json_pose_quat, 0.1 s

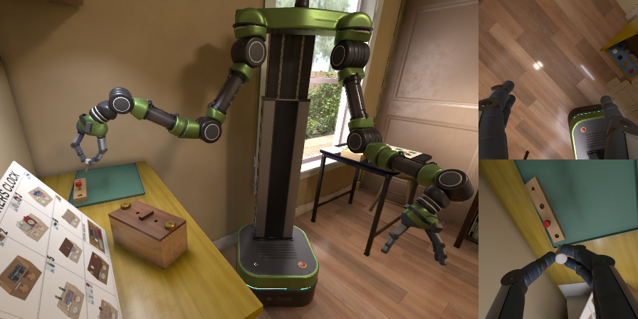R 412 -781 976, 14 -25 -96, -19 94 -27, 8, tips 0 -12 146, 12 12 146, -12 15 147. L 613 281 767, 22 -6 -97, -25 -97 0, 126, tips 0 75 145, 12 -74 147, -12 -74 147. Base. Camera 1159 -273 1258, -94 2 -34, 1 100 3
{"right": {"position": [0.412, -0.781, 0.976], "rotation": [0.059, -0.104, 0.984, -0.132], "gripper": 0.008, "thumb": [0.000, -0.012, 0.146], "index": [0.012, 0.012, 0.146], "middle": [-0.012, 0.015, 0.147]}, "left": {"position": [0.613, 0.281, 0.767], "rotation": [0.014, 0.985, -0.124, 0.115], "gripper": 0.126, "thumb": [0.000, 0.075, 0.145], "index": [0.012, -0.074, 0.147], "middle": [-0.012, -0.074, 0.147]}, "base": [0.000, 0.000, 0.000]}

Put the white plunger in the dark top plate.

{"right": {"position": [0.460, -0.725, 0.990], "rotation": [0.082, -0.118, 0.981, -0.134], "gripper": 0.000, "thumb": [0.000, -0.004, 0.143], "index": [0.012, 0.007, 0.144], "middle": [-0.012, 0.006, 0.144]}, "left": {"rotation": [0.015, 0.985, -0.124, 0.116]}}
